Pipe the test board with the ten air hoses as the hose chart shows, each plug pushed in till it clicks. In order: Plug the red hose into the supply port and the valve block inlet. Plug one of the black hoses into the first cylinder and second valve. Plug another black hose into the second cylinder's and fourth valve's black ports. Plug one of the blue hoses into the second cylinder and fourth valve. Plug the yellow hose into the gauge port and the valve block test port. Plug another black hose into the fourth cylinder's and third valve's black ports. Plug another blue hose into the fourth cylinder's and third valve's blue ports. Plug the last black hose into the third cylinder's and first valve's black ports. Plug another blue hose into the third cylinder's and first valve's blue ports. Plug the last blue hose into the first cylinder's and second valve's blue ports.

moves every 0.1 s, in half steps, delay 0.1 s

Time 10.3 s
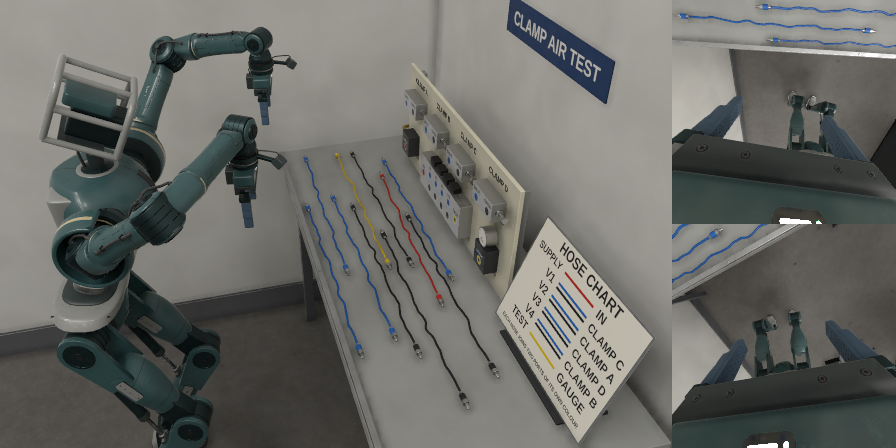C535 R442722583501600500505500400110e408680517 L442712692500600500505500400110e373674717

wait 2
L500500503502500499500
L501500507504500495500
L503498513504502492500
L504496518506502488500
L503496520509504485500e476498508
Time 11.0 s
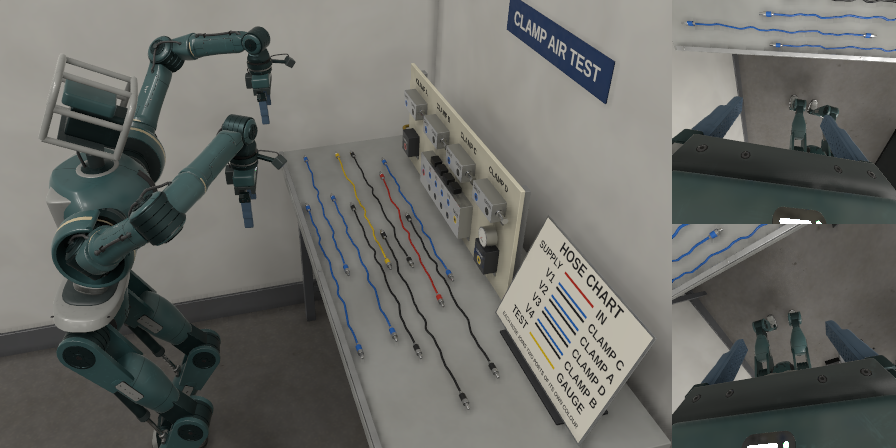C535 R442722583501600500505500400110e408680517 L442712694504600503504502400110e372674717

L504494525509504483500e471498508
L507492528511506479500e469502512
L506490531513508477500e465504514
L507488532515508473500e462506517
L507486532518510471500e458510518
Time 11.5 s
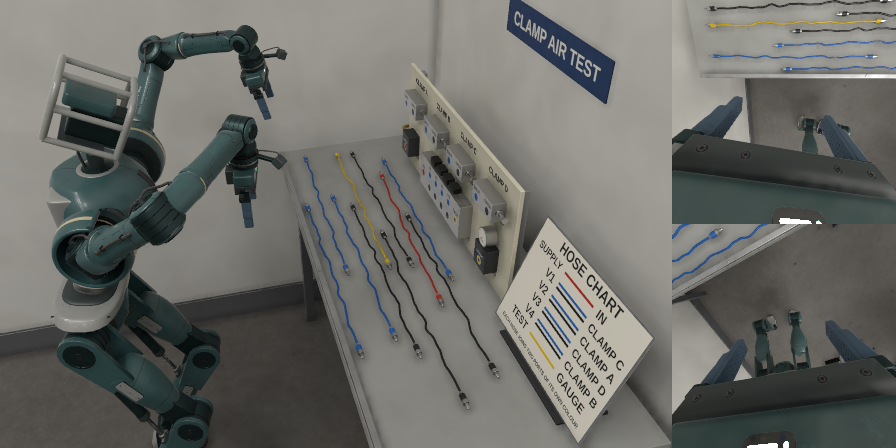C535 R442722583501600501505500400110e408680517 L444710701524596512500513401110e364675720

L509484531519514470500e456514519
L509480528520516467500e455518520
L510474525520518464500e453522521
L509470518523522462500e453526521
L511466511525524460500e453532521
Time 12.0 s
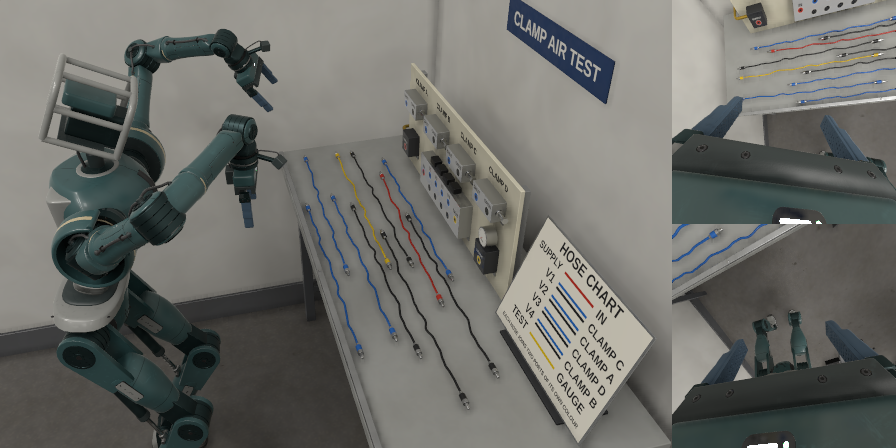C535 R442722583501600501505500400110e408680516 L446704709555580524493532406110e351679726

L512462503526526459500e456536522
L513456497528528455500e460542524
L514450495527530451500e464548523
L515444491527530451500e468554525
L517440489528530448500e478560524
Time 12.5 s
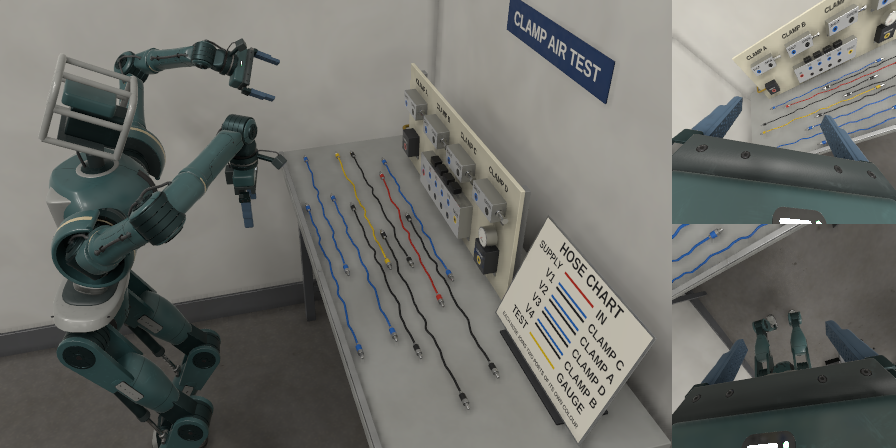C535 R442722583501600501505500400110e408680516 L450692709588543521490560421110e340690732

L517438486527530446500e487564525
L516440485528532445500e497566522
L514446479529532447500e506566521
L509456465532534450500e512564519
L505466448537536453500e525560516
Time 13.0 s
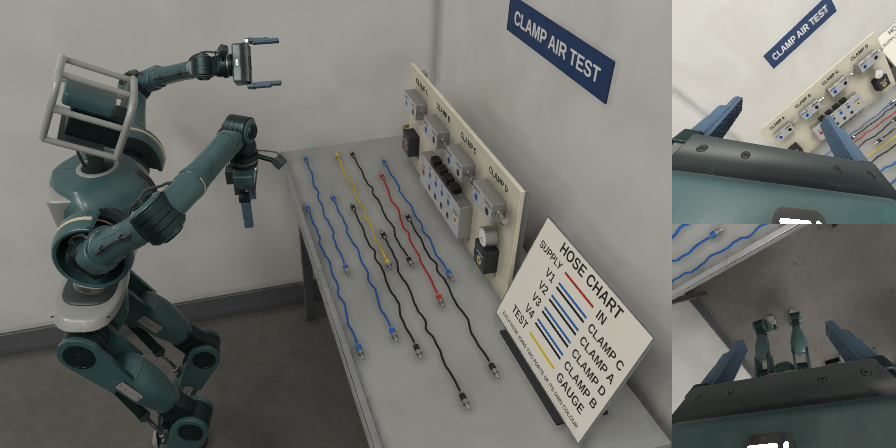C535 R442722583501600501505500400110e408680516 L454676705600491497505581442110e337707738

L499478430540538454500e531556514
L490492412542540457500e539550510
L480508394546542459500
L472524380551546458500
L464544369555548460500
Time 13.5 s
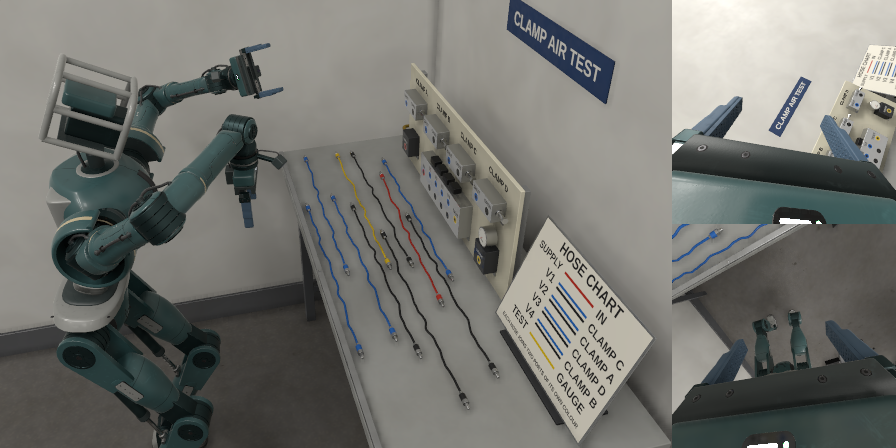C535 R442722583501600500505500400110e408680516 L452674681579464451526593474110e346721741

Re499500498 L455562368557550463500e557522499
L445580371561552465500e559512497
Re500500500 L434600374569556464500e559500492
L436620392569554469500e559494492
Re500496500 L436628415571552470500e554486488
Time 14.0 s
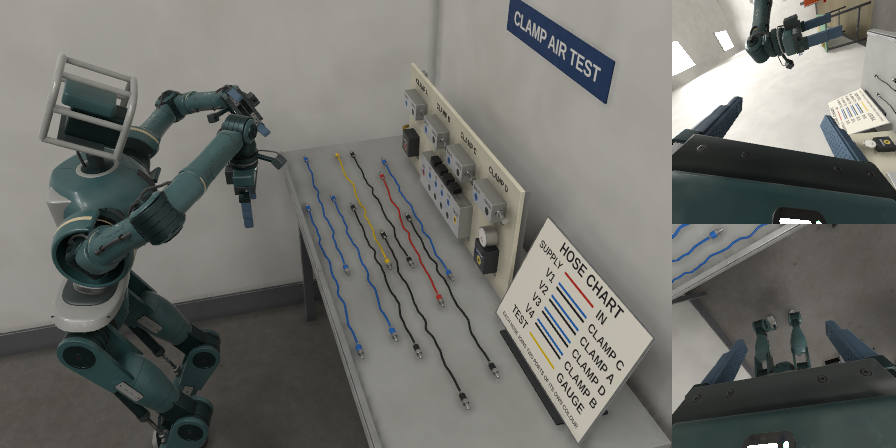C535 R442722583501600500505500400110e408680517 L438695646534488407553584508110e361726741

Re498498501 L439638441572550472500e553480487
L444640467572548475500e548472483
L452640494574546478500e545468483
L462632520575544479500e542468482
L473620544573540483500e536464482
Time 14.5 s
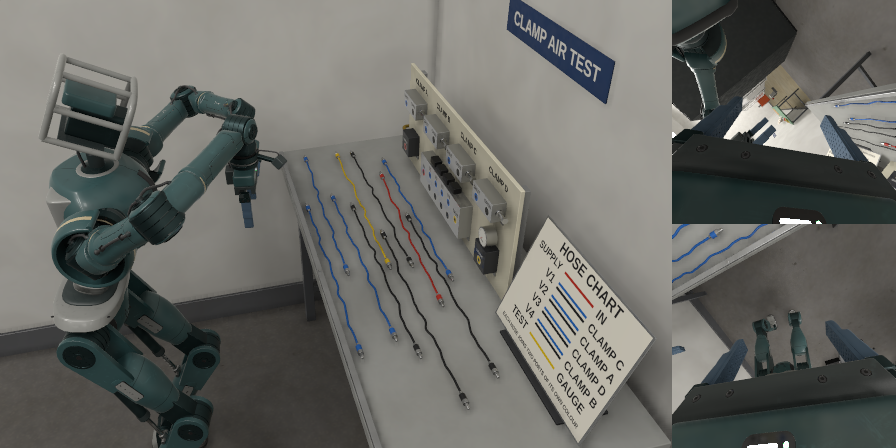C535 R442722583501600500505500400110e408680517 L423733636494550414579555526110e375720737

L484606564573536486500e532458480
L493590579574532488500e530458479
L502570590571528490500e524456479
L507550596567524491500e518454478
L511532598564520491500e512460483
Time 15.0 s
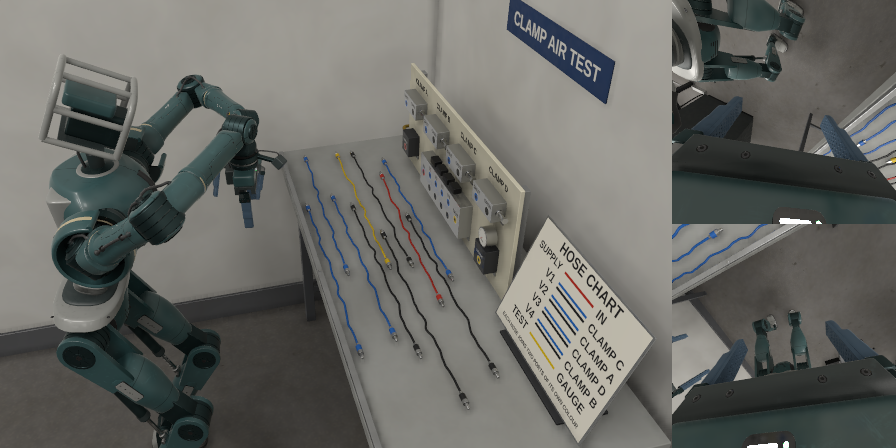C535 R442722583501600500505500400110e408680517 L420758656482593469593527527110e383710732

L513516594561516493500e512464483
L513504589555514495500e508460481
L514492583550510496500e505464484
L512484574545506496500e503470485
L510482561538504496500e501476489
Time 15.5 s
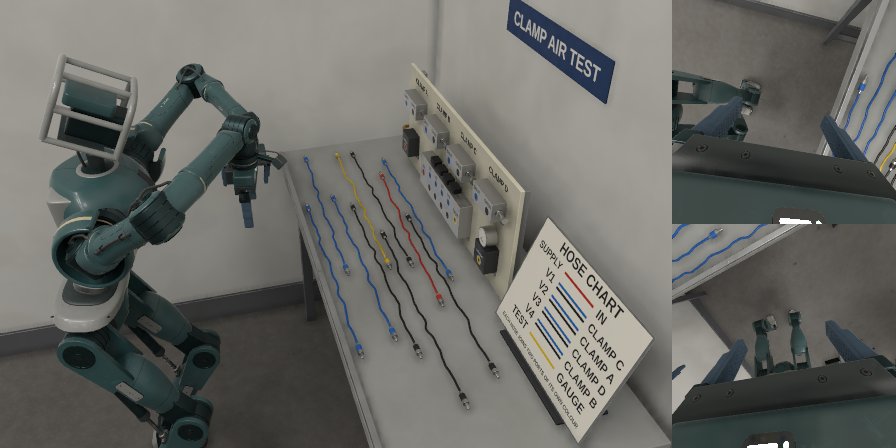C535 R442722583501600500505500400110e408680517 L423760681486596522597508524110e385699728

L508482552532504498500e501478489
L506482543527504499500e500480490
L505484532522502498500
L502488522514500499500
L501492512507500499500
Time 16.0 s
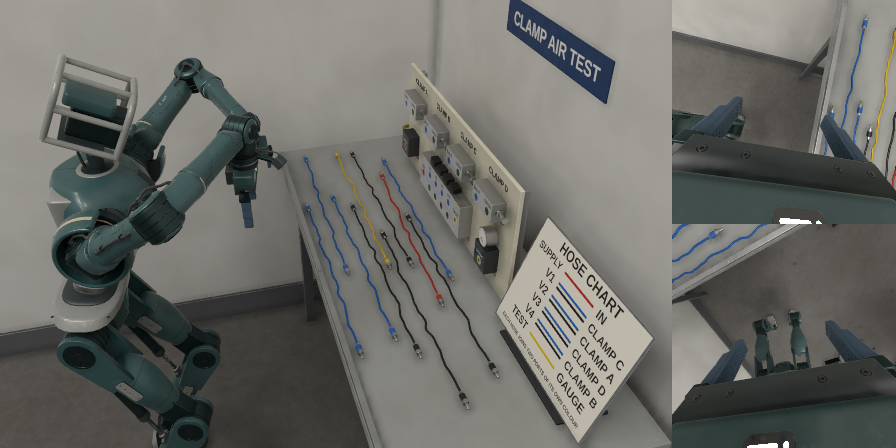C535 R442722583501600500505500400110e408680517 L425756693489588547598501522110e385694725

hold
L500500500
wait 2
B502501501
B508504503
B517509505
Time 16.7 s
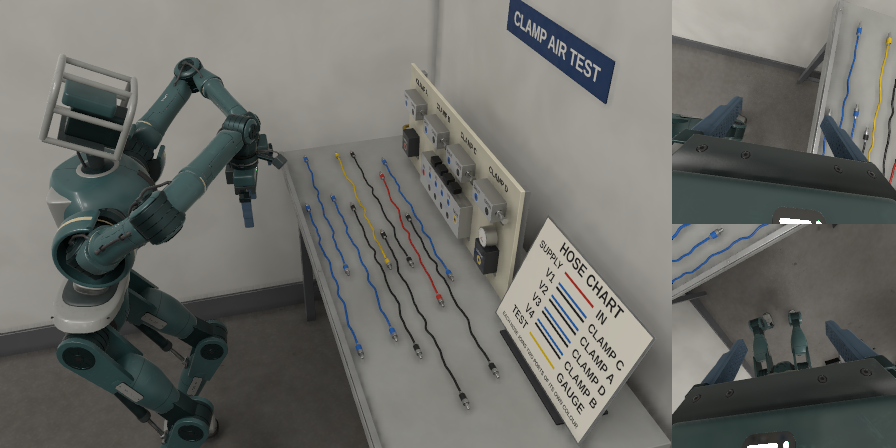C535 R442722583501600501505501400110e408680517 L425755694489587548597500522110e385694725

B526514508
B535518510
B542522512
B547525514
B552527516
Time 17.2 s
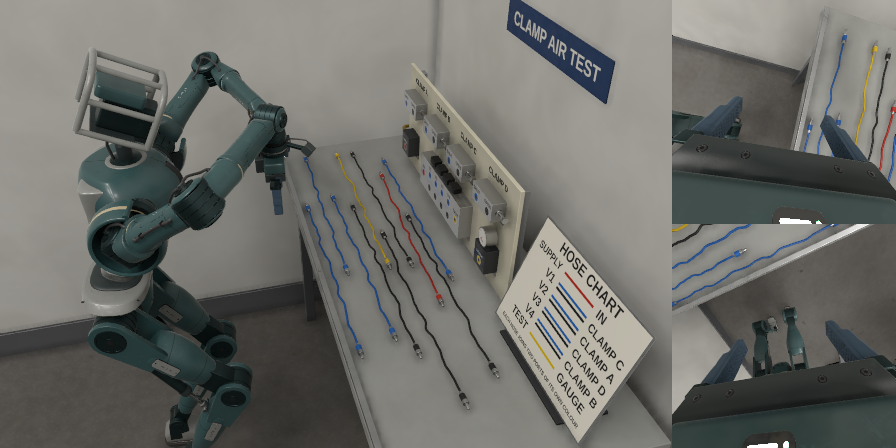C535 R460722597501600501509501400110e426680528 L439755708487587548597500526110e397694735

B556529518
B558531518
B559532518
B558531518
B556530518
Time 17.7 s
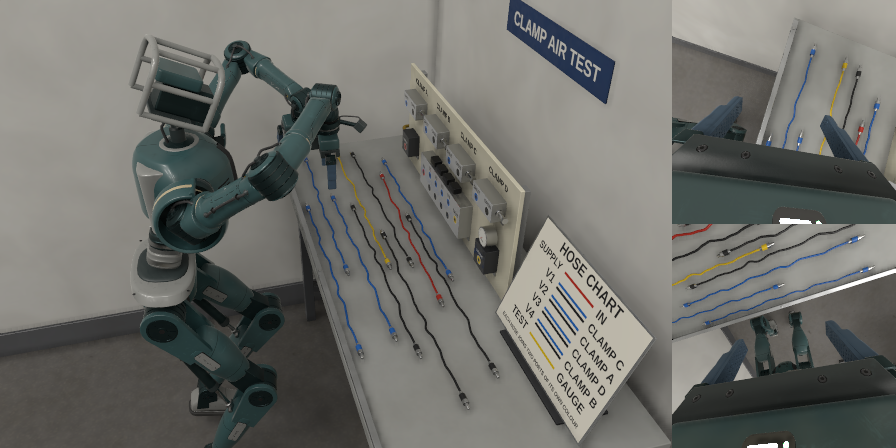C535 R491722625501600501516500401110e461680552 L463755733484587547595500532110e418694757

B553528517
B549526515
B543522513
B537519511
B529515509
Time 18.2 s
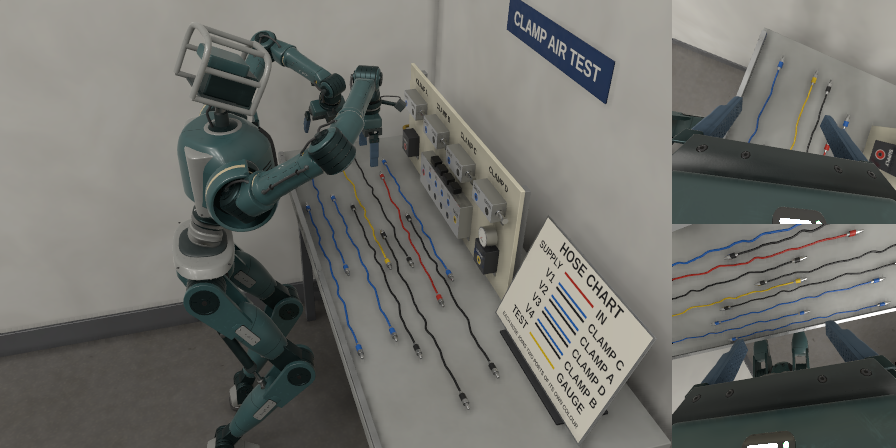C535 R516722650501600500521500402110e491680577 L481755756481587546593500538110e436694778

B520511506
L499498498502500499500 B511506504
hold
hold
hold
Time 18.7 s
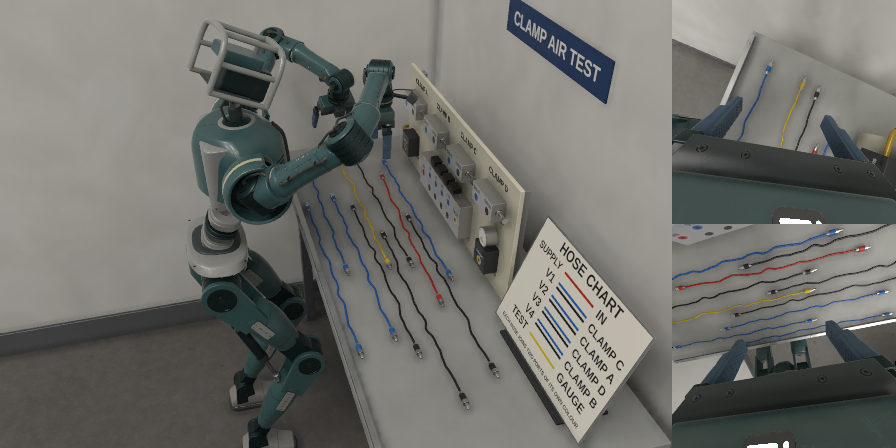C535 R523722657501600501523500403110e502680586 L486755763480587546592500540110e441694786

hold
hold
R505510494499506498460 L506506498500500500460
R512522483496514495460 L514510495500502500460
R519536472495524494460 L525518490500504500460
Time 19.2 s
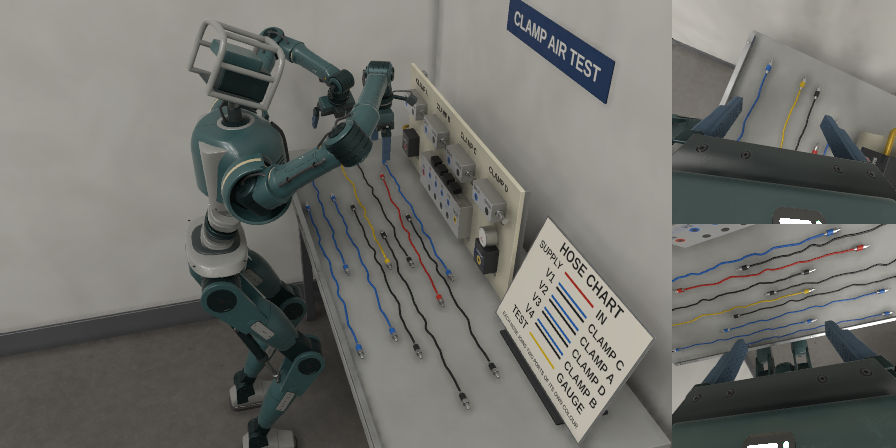C535 R523723656502600500520499402104e501680585 L487756762481587546592500539105e442694786

R524546466495530491460 L533524487500504500460
R529552462494532489460 L533526487500504500460
R528552461493534488460 L536526487500504500460
R526550462491534489460e496506485 L536526487500504500460
R526550462493532491500e497506487 L536526487499504498468
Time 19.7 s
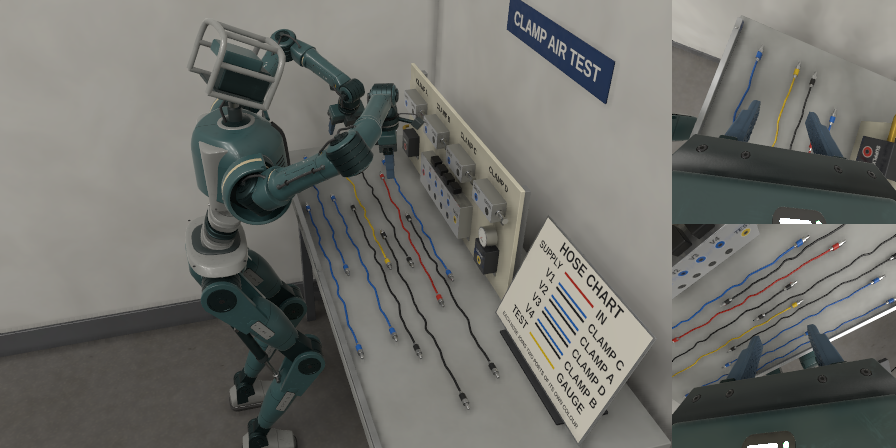C535 R531736646510599492490493401059e501683579 L496762759482586547593500536060e451694782

R526550462494532489500e500510487 L534526489499504498500
R528552461494534489500e503512490 L536526487500504500500
R526552459493534491500 L536526487500504500500
R526552459491534489500 L536526487500504500500
R526550462493534488500 L533526487500504500500
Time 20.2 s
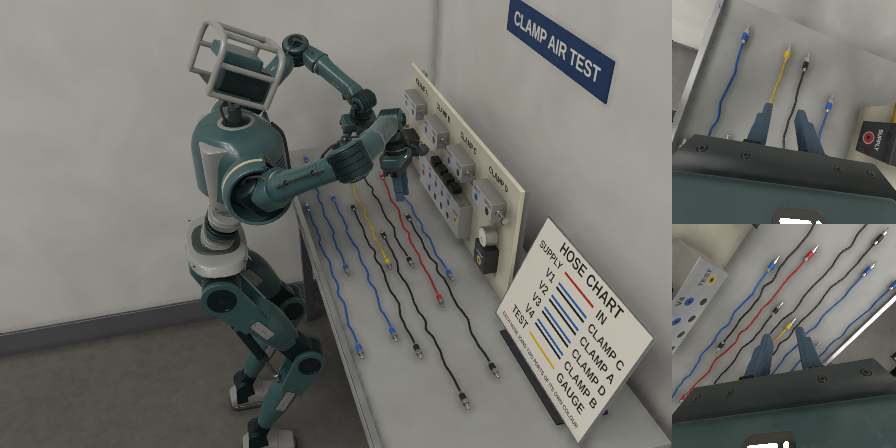C535 R538751635515597482458490410033e502686576 L506769756484587547594500533032e461697777

R526550462494534489500 L535526486500506500500
R525552460493534491500 L536526487
R525552460491532489500e516532495 L536526487499504498500
R526550462493532488500e518536494 L536526487499504498500
R525550460494534489500e516536495 L535526486500504500500
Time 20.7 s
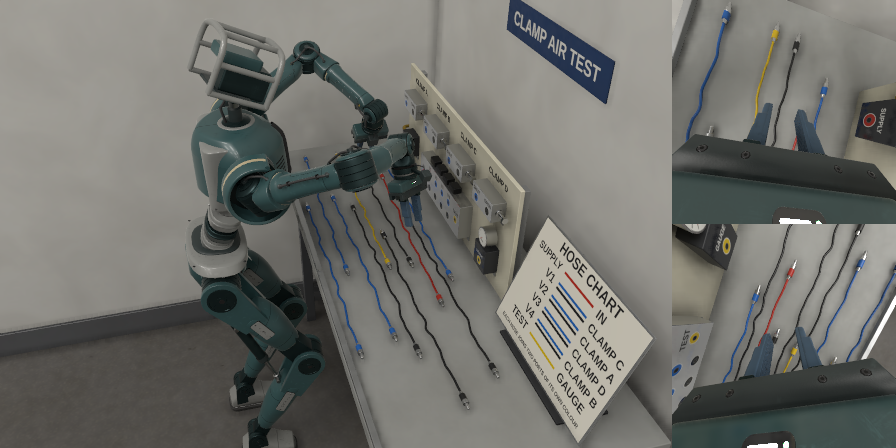C535 R546765624517594470431490429033e505692576 L515777753485587548596500529032e469701771

R525550460494534489500e516542495 L535526486500504500500
R525550460491534489500e516540498 L536526487500506500500
R526550462491532489500e516544498 L534526489
R525550463493532488500e514544499 L534526489499504498500
R523550462494534489500 L536526487499504498500
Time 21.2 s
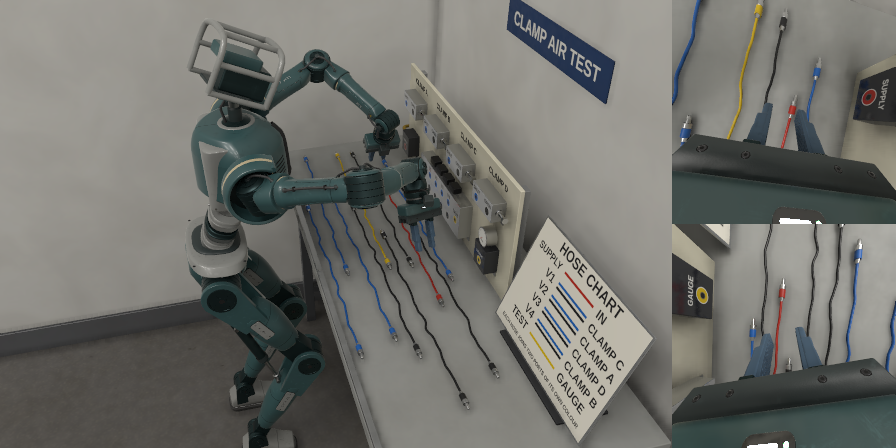C535 R553779613515590459411494455033e510703575 L525784749487587548597501525032e477706764

R522548463494532489500 L533526487500504500500
R518538471494524492500e511532504 L525520490502504499500
R512526480496516495500e507530499 L518512494
R505512491498508497500e502518496 L508506497500502500500
hold
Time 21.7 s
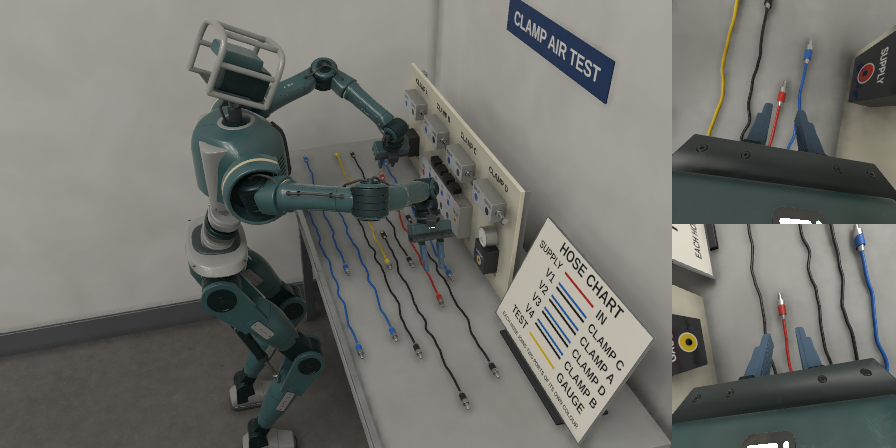C535 R558789605511587451403499478033e512712575 L532789747489586549597500523032e482710759

L500500500
hold
R500502497 L501502502
R503512488 L498510507
R506524472 L495520514500502500500
R509534460 L495530516
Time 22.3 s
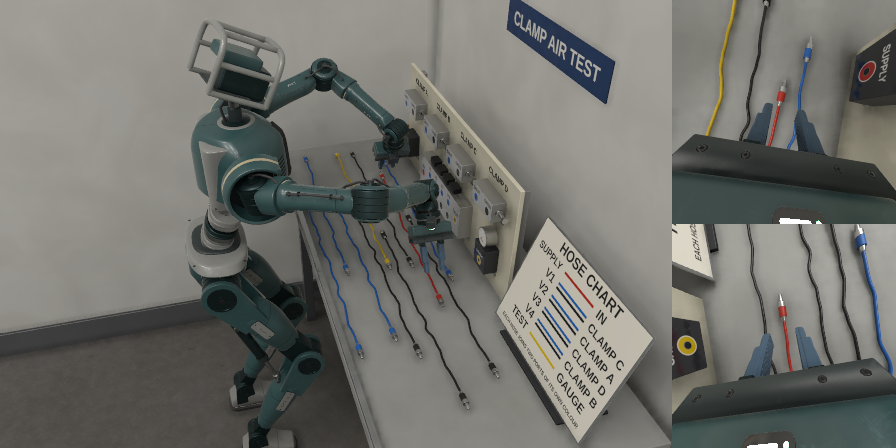C535 R558790604511586451403500478033e512714575 L532790747489587549598500522032e483711759

R510538454502498499500 L492536519500504500500
R510540454e488532471 L493538521
R510538457e488534474 L493536521500502500500e494530518
R507536469 L495534514500502500500e495530514
R503530485 L496530508e499522506
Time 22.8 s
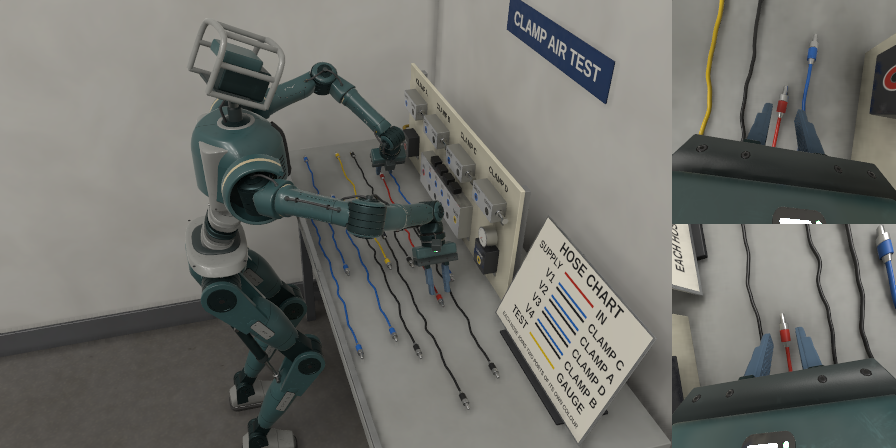C535 R561801592512587452403500477033e510721568 L530800752490586549598500519032e481717762

R501526494 L501524504
R500520497 L500520503
R500518497 L500512500
hold
hold
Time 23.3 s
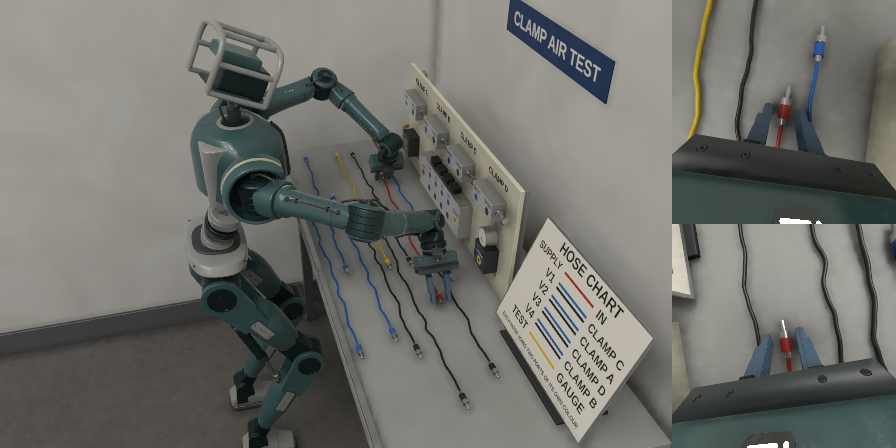C535 R561804591512586451403501477032e510723568 L530805754491586549598500519032e482721763

R498510507 L503502498
R497502515501500502468 L503500498498500501468
R497500515
hold
hold
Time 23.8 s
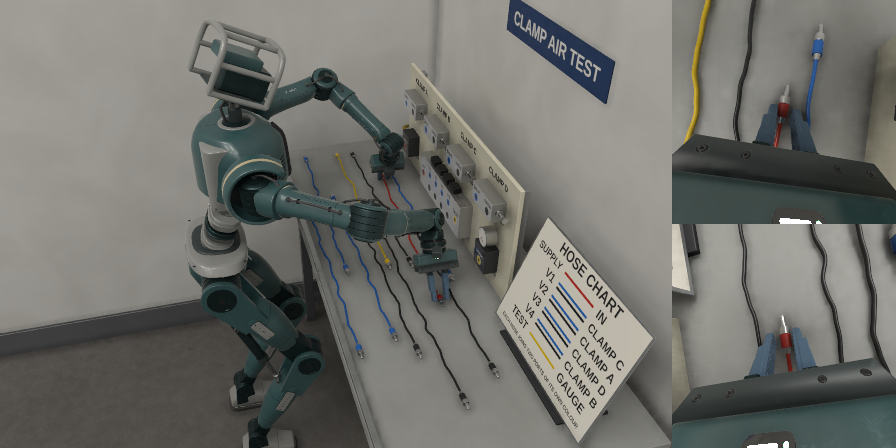C535 R561804592512586451403500477020e510723569 L530805753490587549598500519015e482721763

R498500501
hold
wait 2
R498486507 L502484493
R497470515 L503468485
R496450524 L504446476502502499500
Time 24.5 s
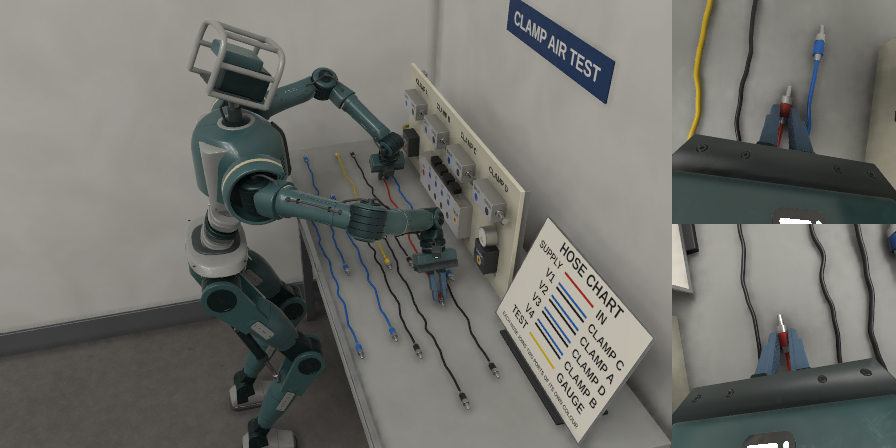C535 R561803593512587451403500477014e510722569 L530804753490587549598501519013e481720763

R493434531500498500500 L503430472500504500500
R493420536500494500500 L502416480500512500500
R494412538498490501500 L501410494500520500500
R494408538498488501500 L498408504500528500500
R494404538500486500500 L499404508501532502500
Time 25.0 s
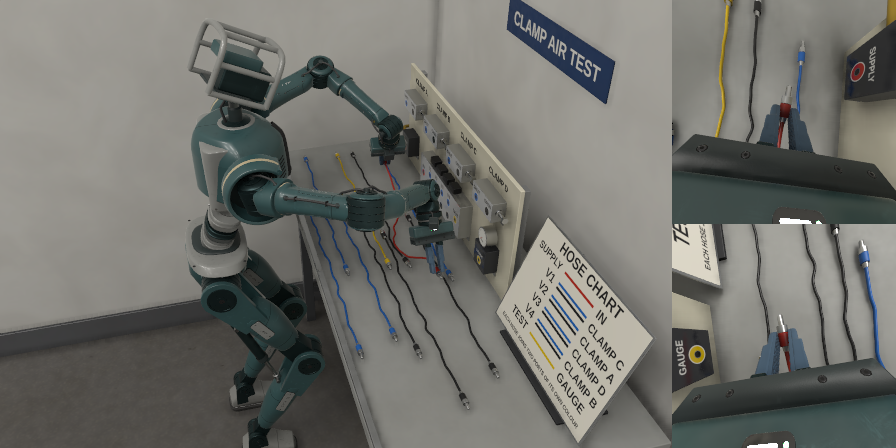C535 R559784602514587452404500472014e510714570 L531784748496587550600500509013e479709764

R494402538500486500500 L497402510501534502500
R494404538500486500500e494452515 L497402510500534500500e456448522
R494406541500484500500 L497406510500534500500e455452520
R493410543500484500500 L496412508501534502500
R490434556500478500500 L496434508501532502500
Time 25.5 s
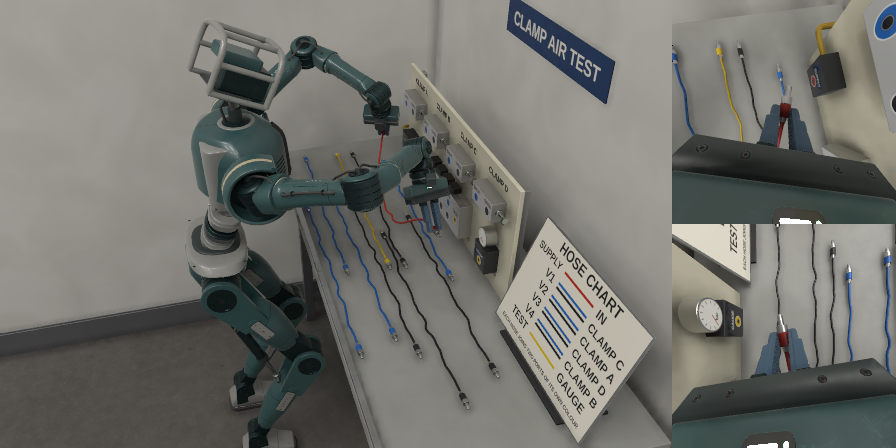C535 R557758612521587455409501459014e508702573 L530758750512586549597499477013e467695770

R489462570500472500500 L499462508500532500500
R487484584500468500500 L499484508500534500500
R484496594500466500500 L498496507500534500500
R483502595500464500500 L498500507500532500500
R484502594500464500500 L496500508500532500500
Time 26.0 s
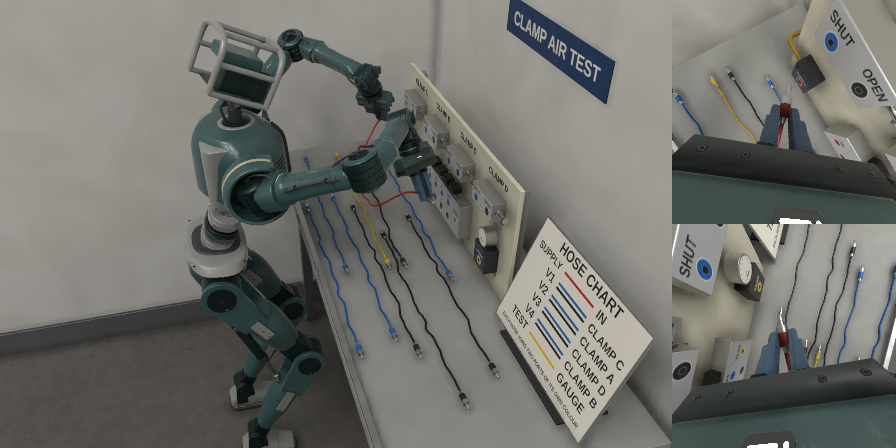C535 R553747633532586461423500436014e510696583 L529747752527586543585500447013e458693777

R483500595500462500500e510488555 L496500508500532500500
R483500595500462500500e509488557 L495500506500534500500
R483500595502464499500 L496500505500534500500
R483500595503464500500 L496500505500532500500
R481500596500464500500 L495502506498532501500
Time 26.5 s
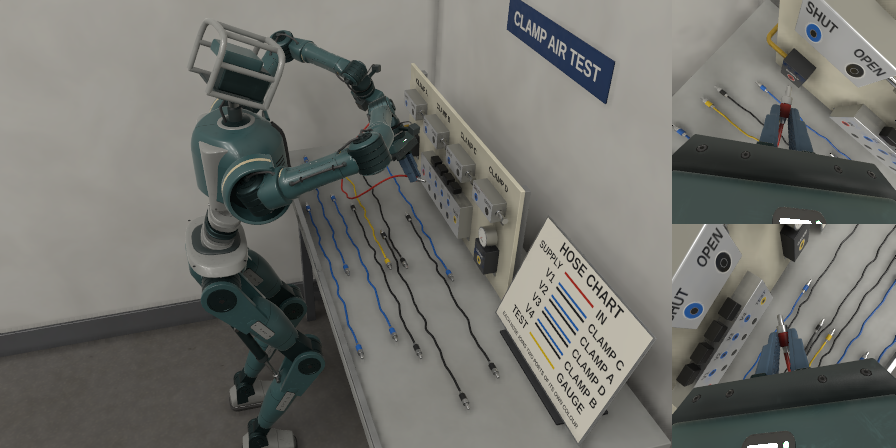C535 R548748659544586475450500413014e513694599 L528747754540586533564500423013e449696784

R479500597500464500500 L495500506498534501500
R481500596502464499500 L495500506500534500500
R480502594502462499500 L495502504500532500500
R480506592500462500500 L495506504501530502500
R482514590500466500500 L494516505501528502500
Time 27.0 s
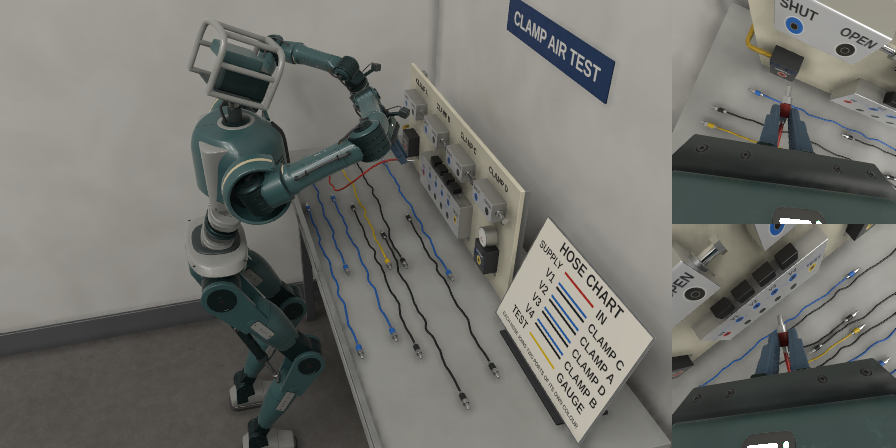C535 R542748686551586491483500401014e514695615 L527747756548586518537499407013e440701790

R482534585503470500500 L497540502500518500500e483516511
R482556575503472500500 L498562501500508500500
R484572568500472500500 L500576500500504500500
R488576563500474500500 L503580500
R499572551500482500500 L510578503
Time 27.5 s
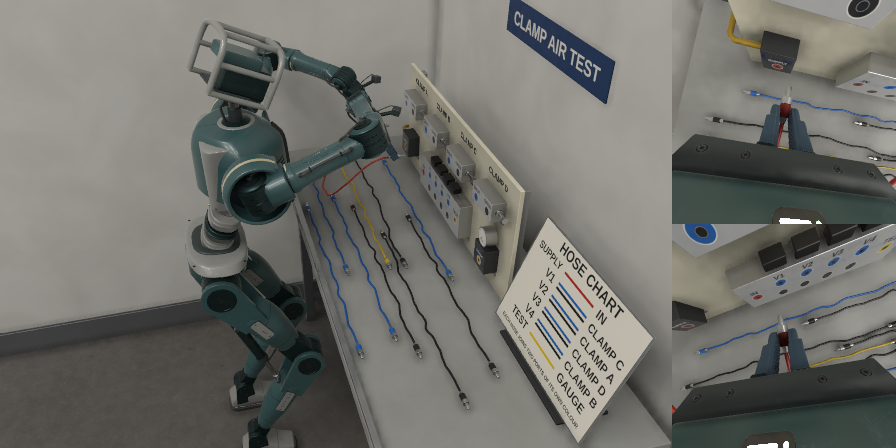C535 R537759708551586506512500401014e514702630 L526760756550586512522500402013e438707792

R513568536502488499500 L521572504
R527564522 L532564505e534512491
R534558511 L536558507e533508490
R529544505 L528544506
R520530502 L518530504
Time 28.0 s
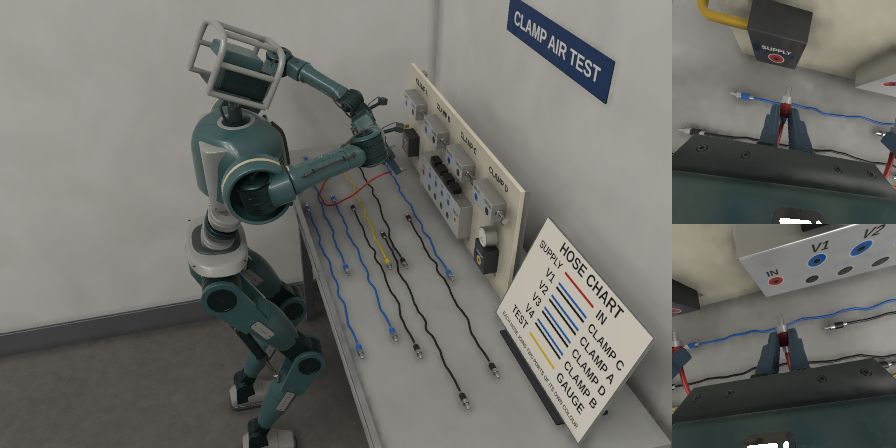C535 R542778717550586511522500402014e514714638 L533779758550586511522500402013e445712791

R510514503 L510512503
L503504500
R500500500
R500500500 L500500500
hold
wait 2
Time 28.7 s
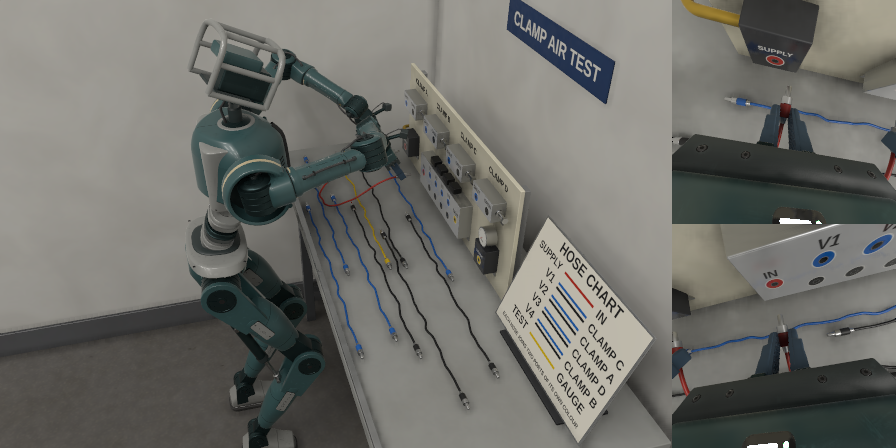C535 R545782718550586511522500402014e514717639 L536784759550586512522500403013e448713790

L503500513499500498500
L507502525497498500500
L506502521497498500500
hold
hold
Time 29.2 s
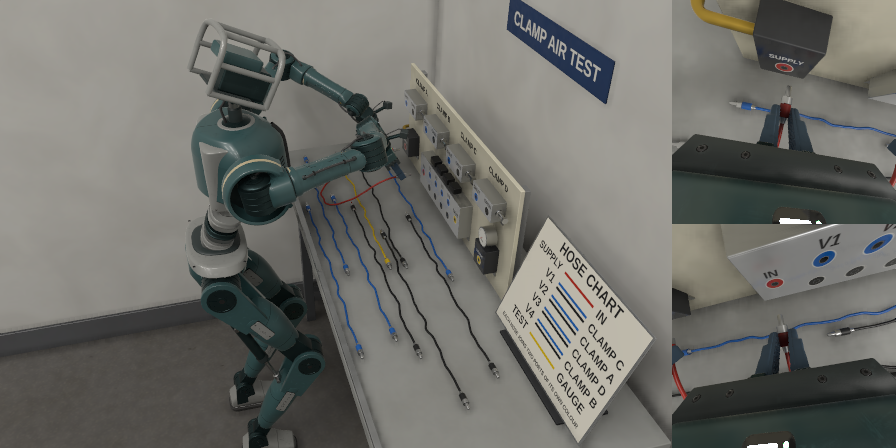C535 R545782718550586511522500402014e514717639 L537784762550586511523499403013e446714791

hold
L498500501
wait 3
R517496502500498503500 L510496513
R532494505 L517494522
R533494507 L514496517
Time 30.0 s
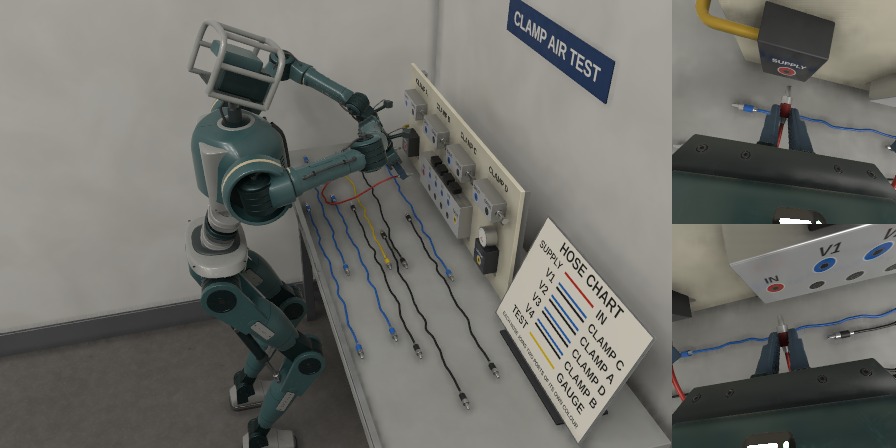C535 R547781718549586511523500403014e514717639 L538783764550586511523499403013e446714791

R529494508
R524498504 L507502502
R520502502 L512504503
R517506502 L515506503
R514506502 L514504505
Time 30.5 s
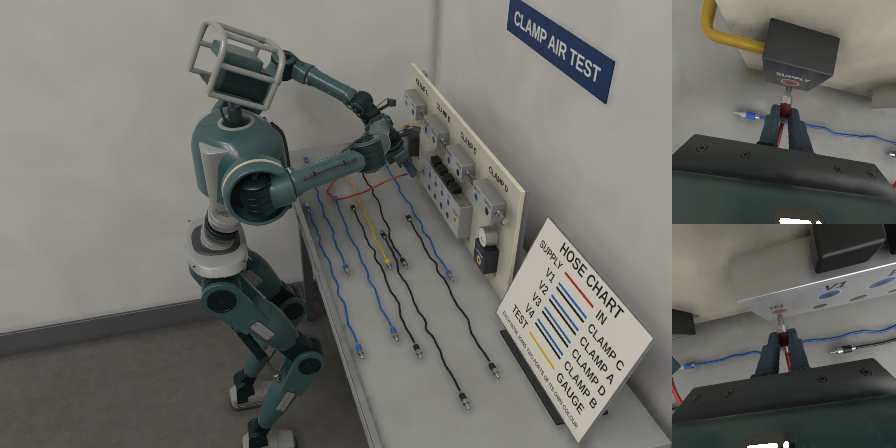C535 R554781719549586511523500403014e514719640 L541784766550586511523499403013e448714790

R512502503 L512502503
R514500502 L514498505
R512500503
hold
R507502502
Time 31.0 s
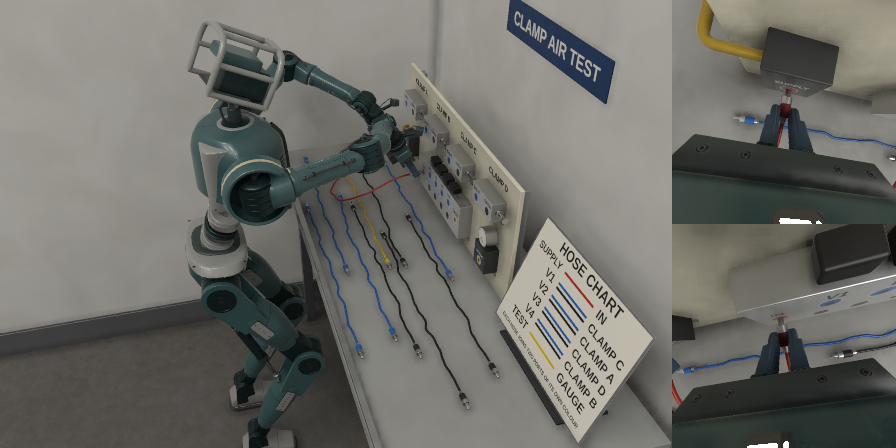C535 R556781719549587511522500403014e513720641 L543784767550586511523499403013e450715789

hold
hold
R514502505 L515502503
R522502506 L522502506
R525502506 L525500506
R528502506 L528500506
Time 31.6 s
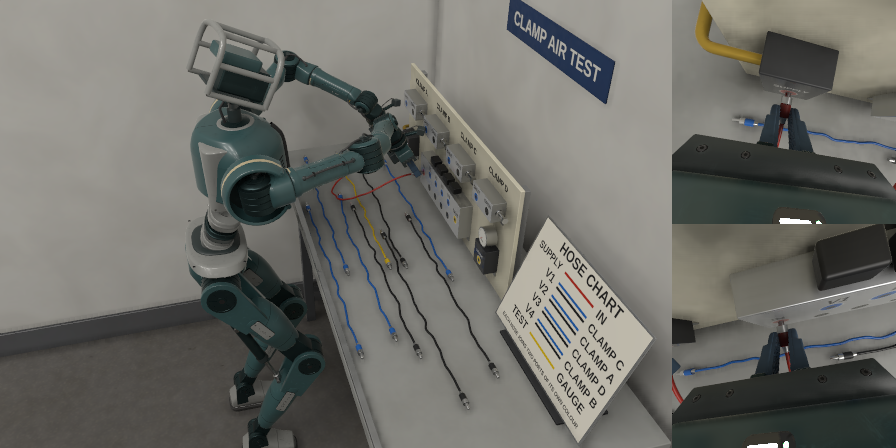C535 R557781720549587511522500402014e513720642 L544784767549586511523499403013e451715789

R528502506 L528500506501502494500
R523502507502498496500
hold
hold
hold
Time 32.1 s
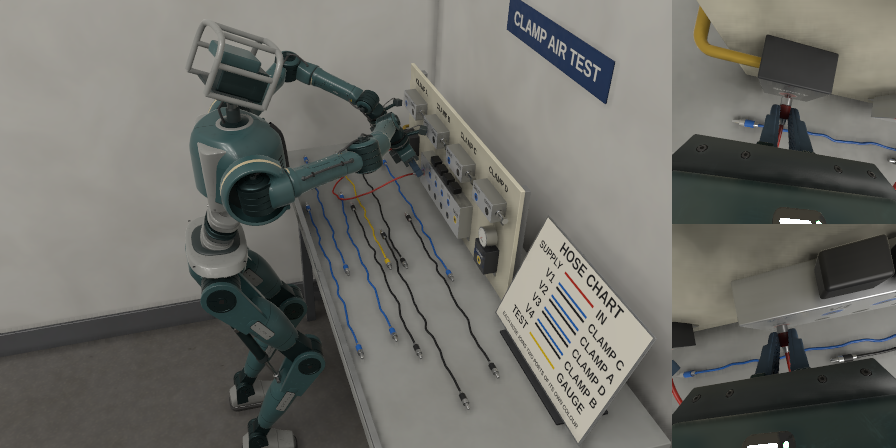C535 R558781720548587510522499403014e512721643 L545784767549587510523499403013e452715788

L516498505500500500500
R519502505 L508498501499500506500
L511498501498500504500
L517498502
hold
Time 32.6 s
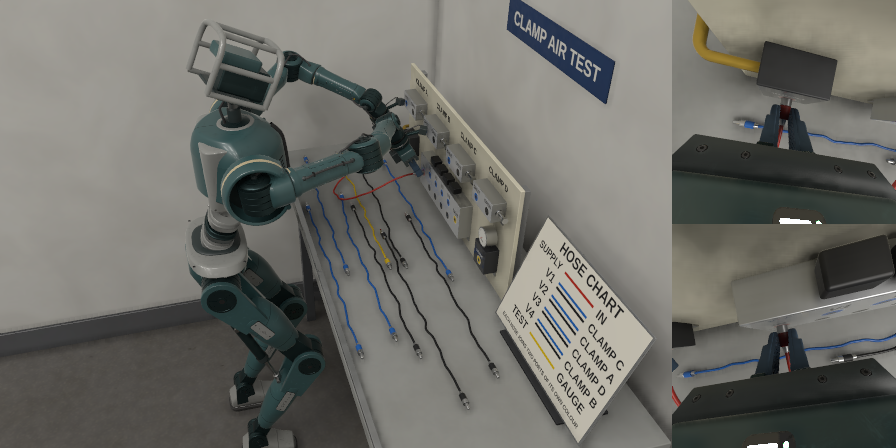C535 R558781720548587510522499403014e513721643 L546784767546588510523499403013e454714787

hold
R508502504 L506500501
R498502501 L497498500
R496502501 L494498499
hold
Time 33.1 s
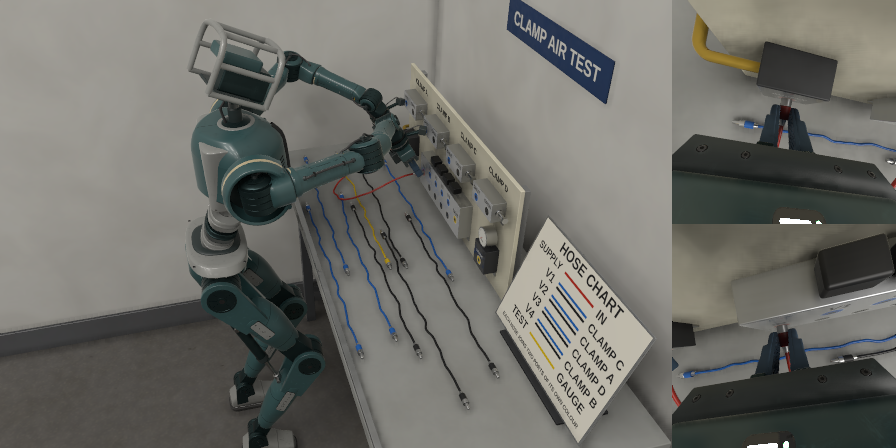C535 R558781720549586511523500403014e513720642 L546784767546588510523499403013e453714788

hold
R497502500500500500514 L496498498500500500515
L497498500
hold
hold
